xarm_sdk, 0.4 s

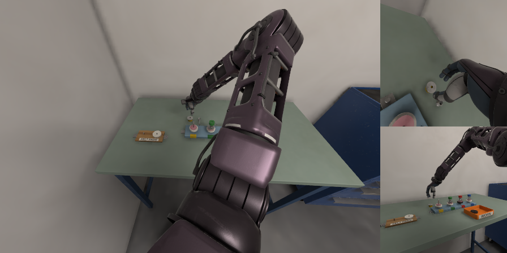R 348 -546 934, 0 0 -100, 76 -65 0, 35, tips 13 16 105, 20 63 106, 5 63 105, -8 34 55, -18 33 50. Base. Head -61 46. Camera 89 -74 1370, 33 -61 -72, -88 -48 0
arm.set_servo_cartesian([348.2, -546.1, 934.5, -179.8, 0.0, 49.5])
arm.set_gripper_position(368)
arm.move_thumb(12.9, 15.5, 104.9)
arm.move_index(20.4, 62.9, 105.6)
arm.move_middle(5.2, 63.1, 105.2)
arm.move_ring(-8.2, 33.6, 55.4)
arm.move_little(-17.9, 33.0, 49.9)
base.move(0.0, 0.0, 0.0)
head.move(-61.2, 46.0)

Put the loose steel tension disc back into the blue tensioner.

arm.set_servo_cartesian([355.9, -557.2, 897.7, -180.1, 0.0, 49.4])
arm.set_gripper_position(367)
arm.move_thumb(13.0, 15.2, 104.7)
arm.move_index(20.2, 62.7, 105.7)
arm.move_middle(5.2, 62.8, 105.3)
arm.move_ring(-8.2, 33.7, 55.3)
arm.move_little(-17.7, 33.0, 49.9)
base.move(-0.1, 0.0, 0.0)
